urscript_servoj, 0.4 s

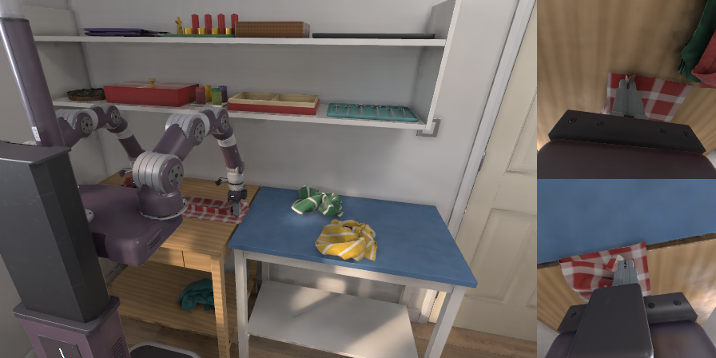R joints 7 59 20 75 1 25 82, 509 -243 838, 1 0 -100, -100 0 -1, 2. L joints 6 64 17 69 0 30 -96, 528 238 833, -1 0 -100, 100 0 -1, 3. Torso joints 793. Base. Camera -578 -639 1537, 88 20 -42, 23 -97 1
servoj([0.1241, 1.0348, 0.3550, 1.3039, 0.0156, 0.4346, 1.4317]) # right
rq_move(251) # right
servoj([0.1043, 1.1164, 0.3007, 1.2060, -0.0016, 0.5236, -1.6724]) # left
rq_move(248) # left
set_torso([0.793])
set_base([0.000, 0.000, 0.0000])

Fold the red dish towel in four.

servoj([0.1231, 1.0503, 0.3542, 1.2915, 0.0126, 0.4334, 1.4352]) # right
rq_move(255) # right
servoj([0.1036, 1.1326, 0.2990, 1.1935, -0.0037, 0.5223, -1.6698]) # left
rq_move(244) # left
